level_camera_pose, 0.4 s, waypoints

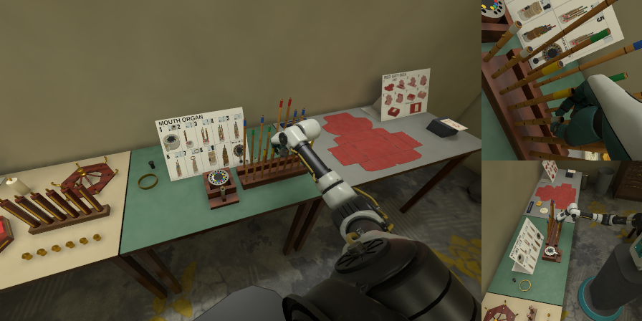R 172 583 643, 18 97 19, -71 0 70, 1, tips 15 35 125, 16 59 126, 7 43 74, -10 40 66, -21 39 59. Base. Head -32 44. Camera 762, 0 70 72, 100 0 0
R543646411518597519429500570001t500500500i500500500m500500500r500500500l500500500 B500500500 E500500

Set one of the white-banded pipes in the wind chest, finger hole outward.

R543641411518597519429500570000t501510497i501491497m500500496r500500495l501500497
